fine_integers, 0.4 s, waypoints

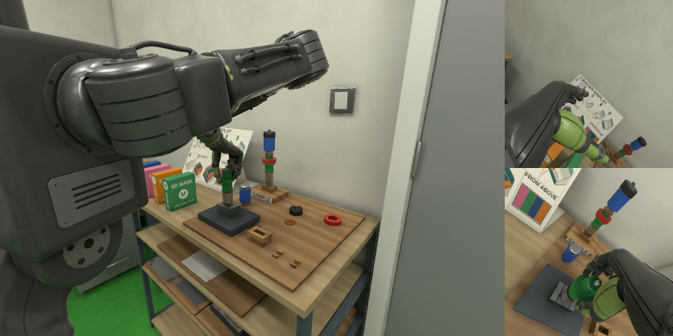R 464 -78 967, 1 1 -100, 94 -33 0, 42, tips 14 18 124, 24 75 125, 6 75 125, -10 40 61, -21 40 55. L 429 299 1220, 53 -81 -25, -84 -54 -3, 96, tips 15 12 123, 21 -106 124, 4 -106 125, -13 -107 122, -28 -104 102. Base. Camera -175 -440 1213, 88 38 -29, 39 -92 -1
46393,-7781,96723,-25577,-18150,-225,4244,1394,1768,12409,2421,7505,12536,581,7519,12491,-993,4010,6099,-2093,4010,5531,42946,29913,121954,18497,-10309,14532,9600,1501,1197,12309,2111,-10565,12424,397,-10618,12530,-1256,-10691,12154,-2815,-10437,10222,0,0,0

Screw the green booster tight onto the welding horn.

46520,-7704,96728,-30969,-5297,-235,2889,1686,2726,12315,2302,7020,12439,602,7029,12396,-990,4097,5735,-2126,4089,5206,42951,29934,121936,18489,-10324,14539,9600,1499,1195,12310,2112,-10562,12425,397,-10616,12531,-1257,-10692,12153,-2815,-10435,10223,4,4,1
